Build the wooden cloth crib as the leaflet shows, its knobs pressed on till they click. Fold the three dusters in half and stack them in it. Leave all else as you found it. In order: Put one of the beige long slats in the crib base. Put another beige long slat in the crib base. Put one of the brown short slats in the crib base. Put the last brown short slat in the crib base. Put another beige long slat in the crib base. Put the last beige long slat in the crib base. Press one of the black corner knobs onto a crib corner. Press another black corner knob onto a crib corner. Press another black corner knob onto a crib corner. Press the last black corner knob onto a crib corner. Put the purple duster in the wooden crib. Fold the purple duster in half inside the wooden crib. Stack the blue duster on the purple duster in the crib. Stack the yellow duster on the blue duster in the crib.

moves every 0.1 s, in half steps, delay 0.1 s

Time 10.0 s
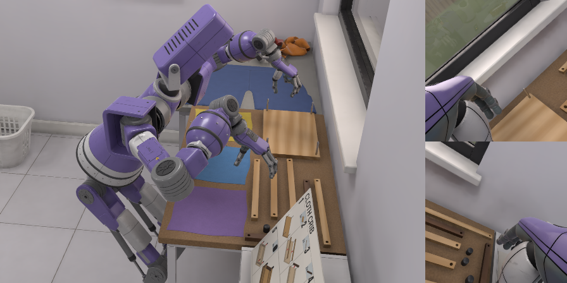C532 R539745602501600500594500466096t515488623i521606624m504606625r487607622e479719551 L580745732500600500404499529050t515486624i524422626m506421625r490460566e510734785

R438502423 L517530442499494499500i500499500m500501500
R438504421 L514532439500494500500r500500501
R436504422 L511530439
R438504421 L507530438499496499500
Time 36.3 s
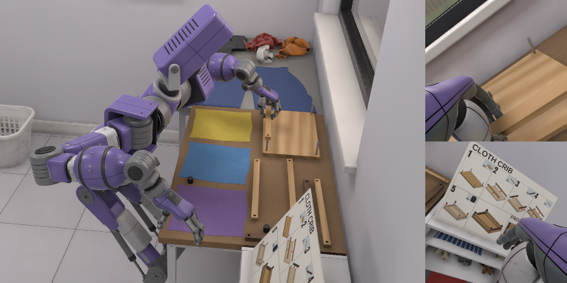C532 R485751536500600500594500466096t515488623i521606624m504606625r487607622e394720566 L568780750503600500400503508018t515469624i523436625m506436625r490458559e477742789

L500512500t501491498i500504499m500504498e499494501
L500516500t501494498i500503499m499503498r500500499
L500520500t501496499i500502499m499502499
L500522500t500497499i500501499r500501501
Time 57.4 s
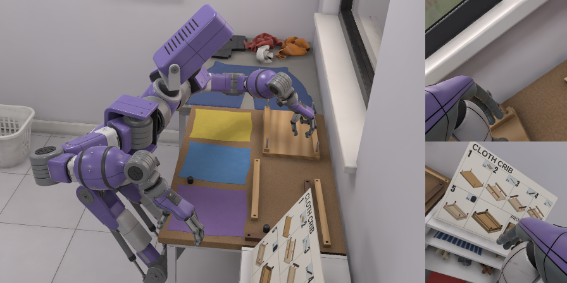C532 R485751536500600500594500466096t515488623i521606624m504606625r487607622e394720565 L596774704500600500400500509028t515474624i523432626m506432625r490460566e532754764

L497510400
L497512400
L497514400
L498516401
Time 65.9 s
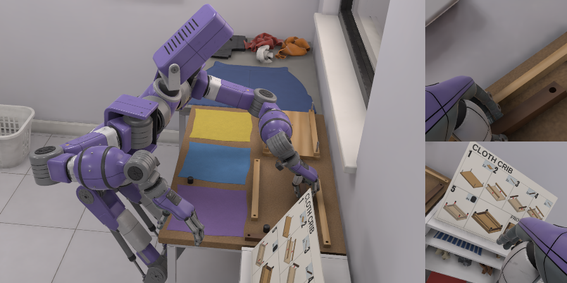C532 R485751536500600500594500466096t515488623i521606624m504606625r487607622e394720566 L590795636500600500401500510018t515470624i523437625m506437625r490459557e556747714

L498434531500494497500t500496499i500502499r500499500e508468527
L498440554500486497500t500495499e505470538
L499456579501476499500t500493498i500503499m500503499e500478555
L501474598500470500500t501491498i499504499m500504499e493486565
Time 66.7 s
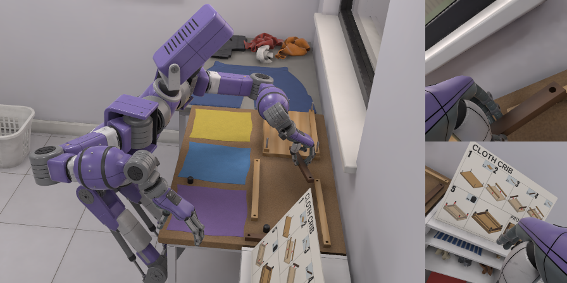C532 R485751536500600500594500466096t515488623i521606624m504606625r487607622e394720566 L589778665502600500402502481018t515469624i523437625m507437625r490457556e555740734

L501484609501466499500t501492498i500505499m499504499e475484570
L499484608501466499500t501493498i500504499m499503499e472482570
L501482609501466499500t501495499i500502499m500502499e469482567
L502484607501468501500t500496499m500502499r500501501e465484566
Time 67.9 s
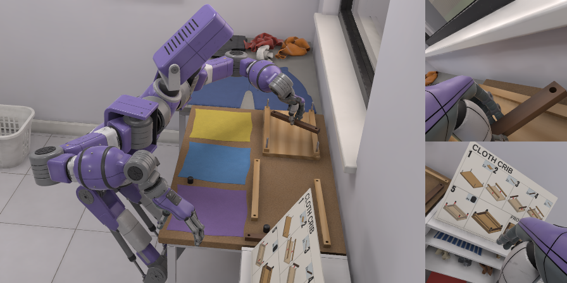C532 R485751536500600500594500466096t515488623i521606624m504606625r487607622e394721565 L592773731502600503437503422019t516471625i524437625m507437625r490459560e532732771

L509504609501466499500t500497499i500502500m500501500
L509504609503466500500r500501502
L509504609501468499500
L509506609501468499500t500498500r500501502
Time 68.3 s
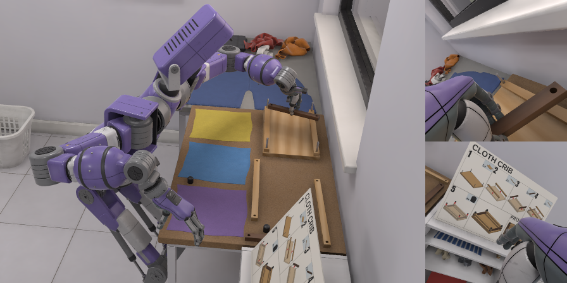C532 R485751536500600500594500466096t515488623i521606624m504606625r487607622e394721565 L594774754501600504457504410019t515471624i524437626m507437626r490459562e525730777

L509504606501468499500
L509504603503470500500r500500501
L507504590503472500500r500500501
L507502576501476499500
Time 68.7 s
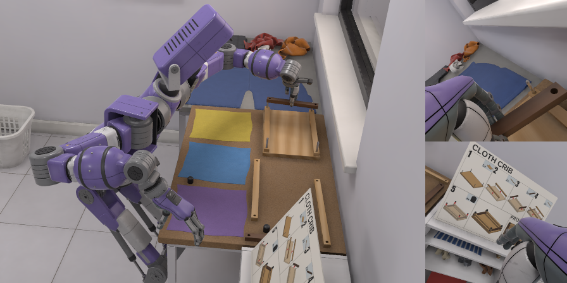C532 R485751536500600500594500466096t515488623i521606624m504606625r487607622e394721565 L596775775501600505478505403020t515472625i524437626m507437626r490460563e521728780

L505502558500482500500r500500501
L502502541500488500500
L502500521
L502500507501498499500
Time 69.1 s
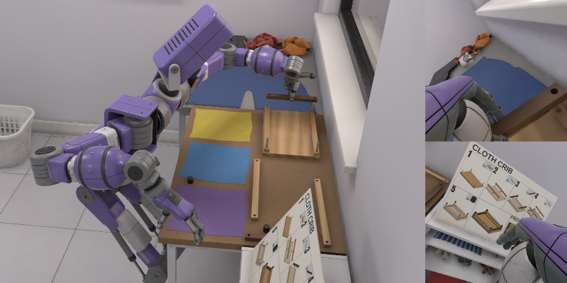C532 R485751536500600500594500466096t515488623i521606624m504606625r487607622e394721565 L597775786500600505489505401020t515472625i524437626m507437626r490460564e521728780

L500500500
hold
hold
L500500503497500500500
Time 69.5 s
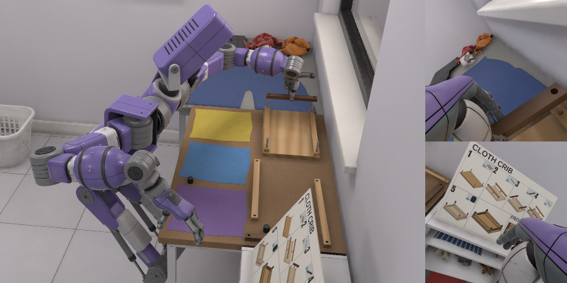C532 R485751536500600500594500466096t515488623i521606624m504606625r487607622e394721565 L597775787501600505490505401020t515472625i524437626m507437626r490460564e521728780

L500502506494498503500
L497506509492498503500
L499508507492498503500
L497506506
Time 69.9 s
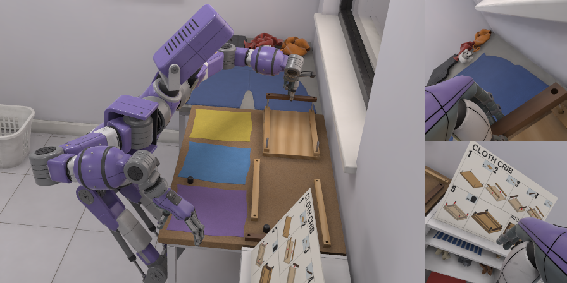C532 R485751536500600500594500466096t515488623i521606624m504606625r487607622e394721565 L596776788499600501491501400020t515472625i524437626m507437626r490460564e521728780

L499504504
L499502501
L500504500
L500506500
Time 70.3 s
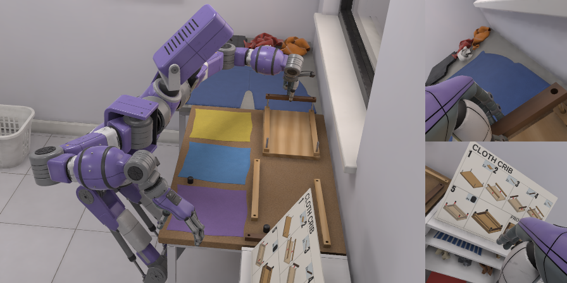C532 R485751536500600500594500466096t515488623i521606624m504606625r487607622e394721565 L596777788499600500491500400020t515472625i524437626m507437626r490460564e520728780

L500506500
L500506500
L500506500
L500506500
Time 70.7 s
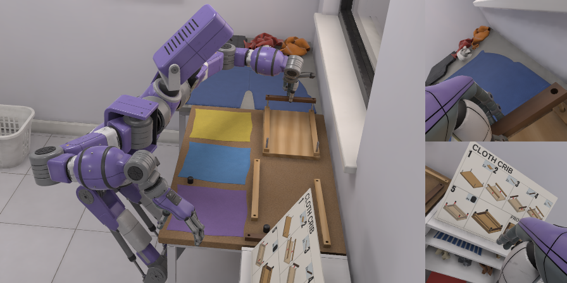C532 R485751536500600500594500466096t515488623i521606624m504606625r487607622e394721565 L596778788499600500491500400020t515472625i524437626m507437626r490460564e520728780

L500506500
hold
hold
hold
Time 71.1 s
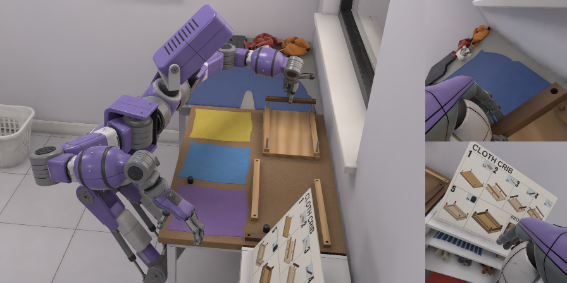C532 R485751536500600500594500466096t515488623i521606624m504606625r487607622e394721565 L596779788499600500491500400020t515472625i524437626m507437626r490460564e520729780

L500502500497500500500
L499504501496500502500
L499508501
L500512500
L501516499
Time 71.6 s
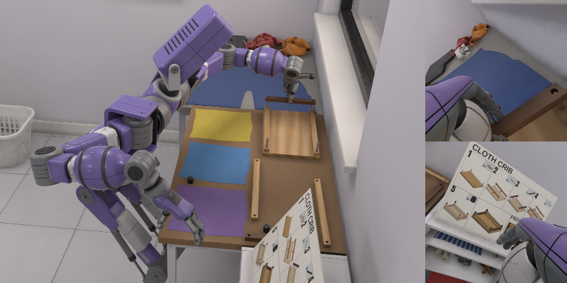C532 R485751536500600500594500466096t515488623i521606624m504606625r487607622e394721565 L596780789498600498491498400020t515472625i524437626m507437626r490460564e520729780

L500518500
L500520500
L500520500
L500518500
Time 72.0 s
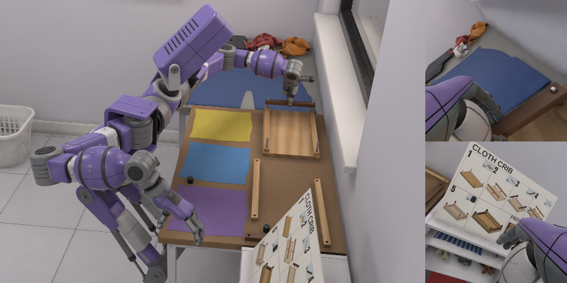C532 R485751536500600500594500466096t515488623i521606624m504606625r487607622e394721565 L596784788498600498491498400020t515472625i524437626m507437626r490460564e521729780

L500518500
L500516500
L500514500
L500510500
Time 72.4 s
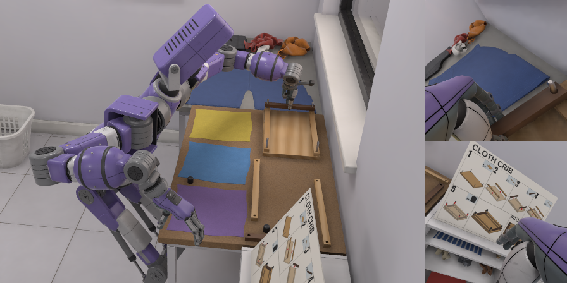C532 R485751536500600500594500466096t515488623i521606624m504606625r487607622e394721565 L596788788498600498491498400020t515472625i524437626m507437626r490460564e521730780

L500508500
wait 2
Lt500498500i500501500
Lt500499500i500501500m500501500
Lt500501500i500499500m500499500
Lt500501500i500498500m500498500
Lt500502500i500497500m500497500
Lt500503500i500497500m500497500
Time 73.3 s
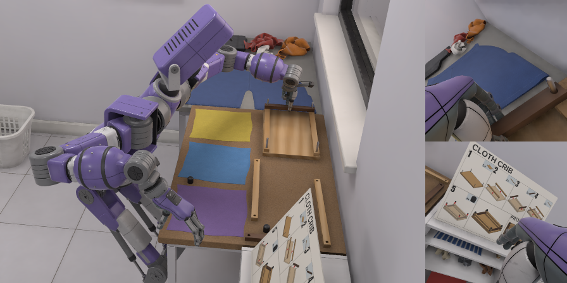C532 R485751536500600500594500466096t515488623i521606624m504606625r487607622e394721565 L596789788498600498491498400021t515473625i524436626m507436626r490460564e521730779

Lt500506500i500494500m500494500
Lt500504500i500494500r500500501
hold
Li500498500r500500501
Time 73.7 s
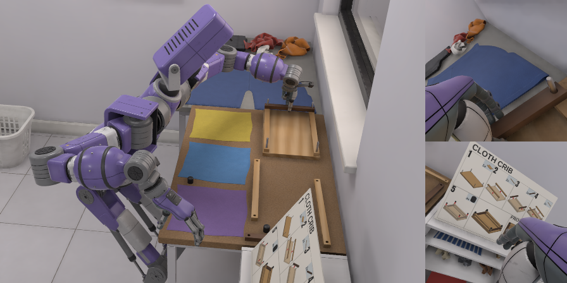C532 R485751536500600500594500466096t515488623i521606624m504606625r487607622e394721565 L596789788498600498491498400032t515477625i524431626m507430626r490460564e521730779

Lr500500501
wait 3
L500486500
L500468500
L500452494
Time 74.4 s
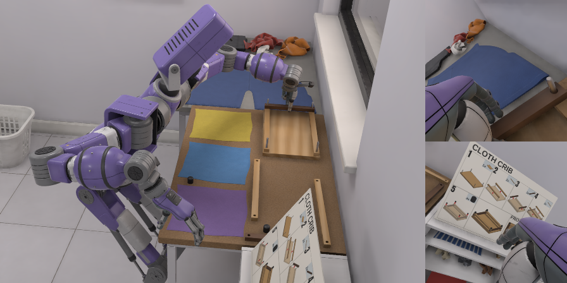C532 R485751536500600500594500466096t515488623i521606624m504606625r487607622e394721565 L596789788498600498491498400034t515478625i524429626m507429626r490460566e521730780

L500446486500504500500
L496454463500518500500
L493468441500530500500
L491480422501538499500
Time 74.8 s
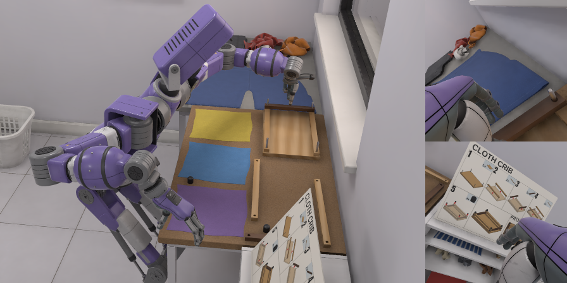C532 R485751536500600500594500466096t515488623i521606624m504606625r487607622e394721565 L596779785498600498486498401034t515478625i524429626m507429626r490460566e520728780

L491484420501540499500
L491486417499542499500
L491486417499540499500
L490488418500538500500
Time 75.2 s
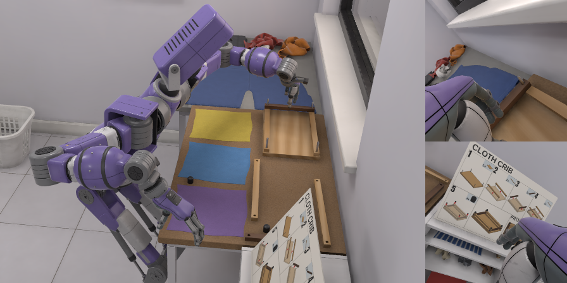C532 R485751536500600500594500466096t515488623i521606624m504606625r487607622e394721565 L594775769499600499459499409034t515478625i524429626m507429626r490460566e517727782

L491486417500540500500
L491486420500540500500
L491486420499540499500
L491490417499540499500
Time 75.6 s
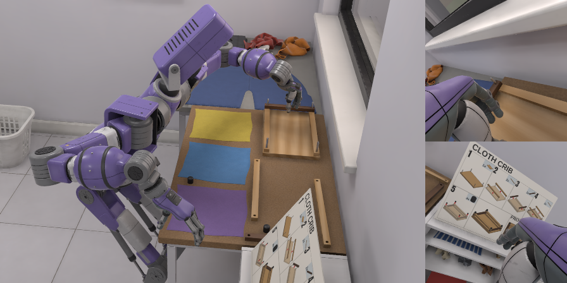C532 R485751536500600500594500466096t515488623i521606624m504606625r487607622e394721565 L592772752499600500436500423034t515478625i524429626m507429626r490460566e518727781

L491492417499540499500
L491494417500540500500
L488496417500540500500e522508485
L490496418500538500500e524502487
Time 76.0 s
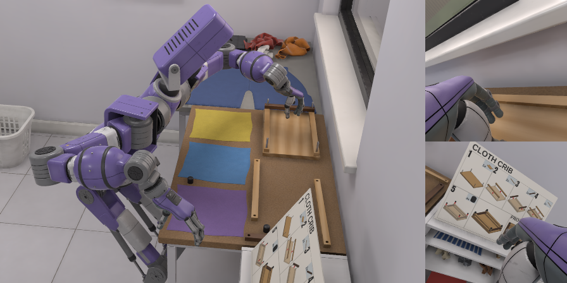C532 R485751536500600500594500466096t515488623i521606624m504606625r487607622e394721565 L590770735500600500417500445034t515478625i524429626m507429626r490460566e521728780

L490498418499540501500e525506483
L490498418499540501500
L488500417499540501500
L490498415500540500500
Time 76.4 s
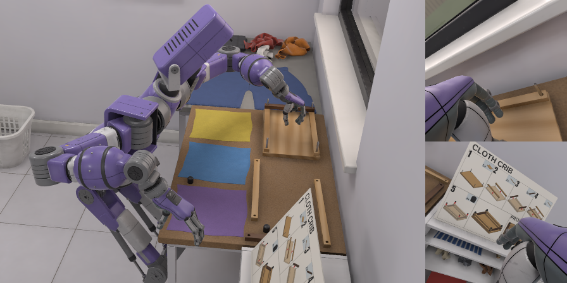C532 R485751536500600500594500466096t515488623i521606624m504606625r487607622e394721565 L588770719500600500405500470034t515478625i524429626m507429626r490460566e526730776

L490496418500540500500
L490498418499540499500
L491498422499538499500
L493500449500524500500
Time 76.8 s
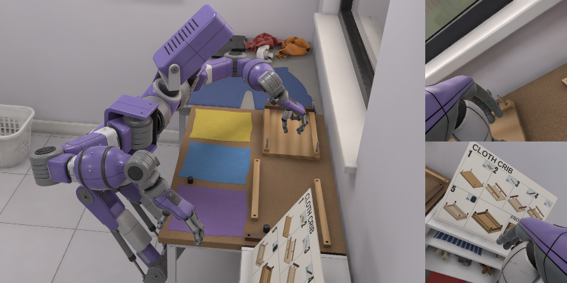C532 R485751536500600500594500466096t515488623i521606624m504606625r487607622e394721565 L586769702500600500400500498034t515478625i524429626m507429626r490460566e533733770

L498500479
hold
L499500501
L498500496499502501500
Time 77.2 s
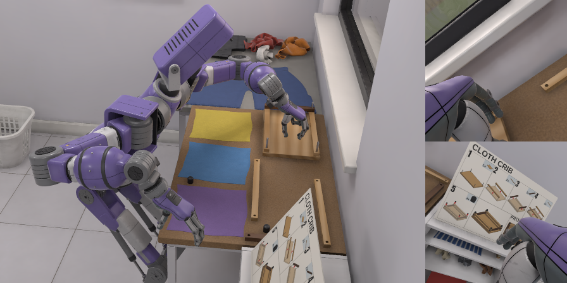C532 R485751536500600500594500466096t515488623i521606624m504606625r487607622e394721565 L585769695500600501400500508034t515478625i524429626m507429626r490460566e536735767

L494502466499516501500
L490504435500530500500e525506474
L486506414500540500500
L484508413500540500500
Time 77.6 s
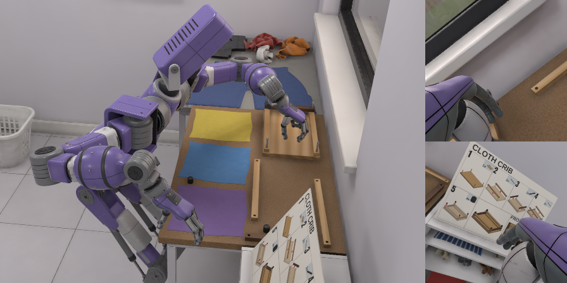C532 R485751536500600500594500466096t515488623i521606624m504606625r487607622e394721565 L584770689500600500402500519034t515478625i524429626m507429626r490460566e538736765

L483512411500540500500
L483512411499540499500
L483512411499540499500
L481512413499540501500
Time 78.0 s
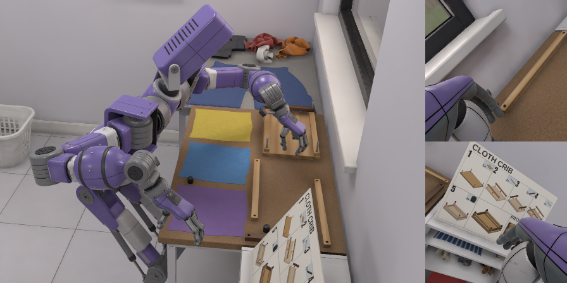C532 R485751536500600500594500466096t515488623i521606624m504606625r487607622e394721565 L581771670500600501411500546034t515478625i524429626m507429626r490460566e545739754

L481512410499540501500e529510441
L483510411500540500500
L483512411499540499500
L483512411499538499500
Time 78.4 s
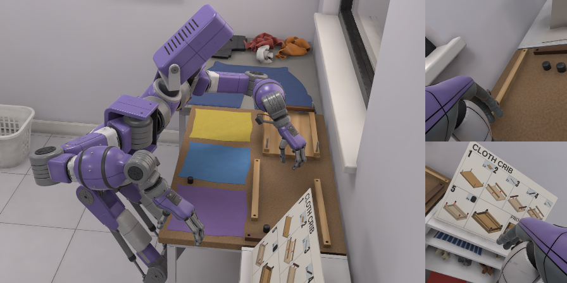C532 R485751536500600500594500466096t515488623i521606624m504606625r487607622e394721565 L577774652500600501428499569034t515478625i524429626m507429626r490460566e551742742

L481514410500540500500
L481512413500538500500
L481514410497540500500
L483516411497540500500e510502426
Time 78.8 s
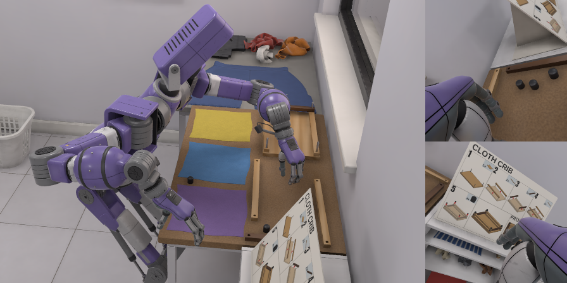C532 R485751536500600500594500466096t515488623i521606624m504606625r487607622e394721565 L573777634500600501450499586034t515478625i524429626m507429626r490460566e555745728

L481518410500540500500
L480520406500540500500
L478524407500538500500
L478526404497540500500
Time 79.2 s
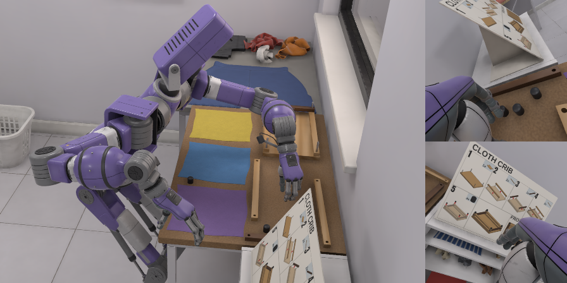C532 R485751536500600500594500466096t515488623i521606624m504606625r487607622e394721565 L569780615500600501476499597034t515478625i524429626m507429626r490460566e556745711

L478526404499540499500
L478526407499538499500
L484528418499526499500
L490532432499514499500
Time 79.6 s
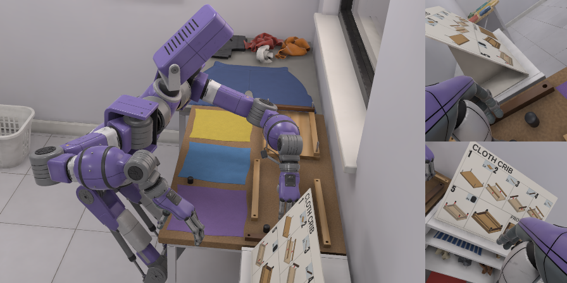C532 R485751536500600500594500466096t515488623i521606624m504606625r487607622e394721565 L565785596500600501503499600034t515478625i524429626m507429626r490460566e553746691

L493530449
L496524466
L498514482
hold
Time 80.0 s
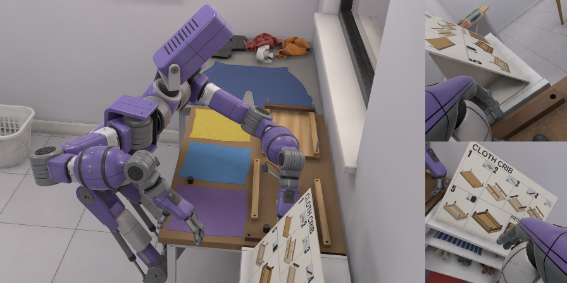C532 R485751536500600500594500466096t515488623i521606624m504606625r487607622e394721565 L563791585500600500510500600034t515478625i524429626m507429626r490460566e548747679

hold
hold
L500504500e503492500
L500508497e503490500
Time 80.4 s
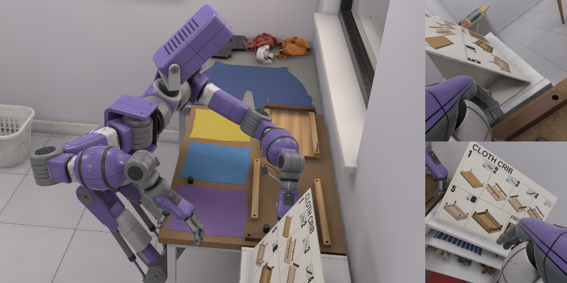C532 R485751536500600500594500466096t515488623i521606624m504606625r487607622e394721565 L563792584500600500510500600034t515478625i524429626m507429626r490460566e547748678

L498514496e501492499
L496520496e498500496
L497520497e500500497
L499520499e500500497
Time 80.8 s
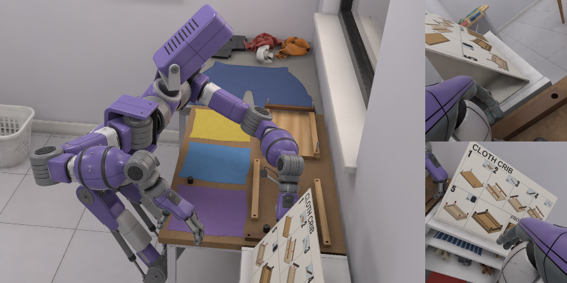C532 R485751536500600500594500466096t515488623i521606624m504606625r487607622e394721565 L563795583500600500510500600034t515478625i524429626m507429626r490460566e547746678

L500516500e500498500
L500510500499502501500e500496500
L500508500
hold
